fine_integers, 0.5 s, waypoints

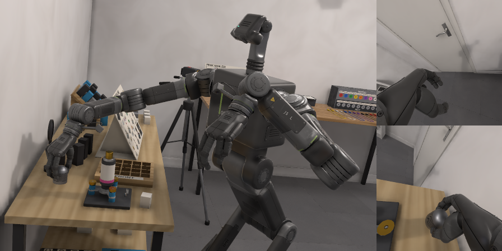R 626 -238 86, 0 0 -100, 90 44 0, 41, tips 15 20 124, 24 76 125, 6 76 125, -10 42 57, -22 41 51. L 452 326 330, 0 0 -100, -98 -18 0, 45, tips 15 -17 124, 24 -76 125, 6 -77 125, -10 -40 66, -21 -39 59. Base. Camera 1132 1023 690, -62 -74 -27, -78 60 14
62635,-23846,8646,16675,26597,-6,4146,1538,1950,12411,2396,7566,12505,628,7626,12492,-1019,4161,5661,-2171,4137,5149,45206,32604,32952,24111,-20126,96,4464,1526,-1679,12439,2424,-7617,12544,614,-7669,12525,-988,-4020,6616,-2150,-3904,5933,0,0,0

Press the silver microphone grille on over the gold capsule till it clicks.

55740,-19822,19224,16681,26619,-14,2663,1668,4155,11899,2264,6477,12311,619,6403,12184,-1019,4361,5561,-2108,4063,5207,45147,32618,32966,24116,-20123,95,4502,1540,-1688,12441,2421,-7623,12541,611,-7745,12510,-993,-4047,6564,-2097,-3908,5905,1,11,2
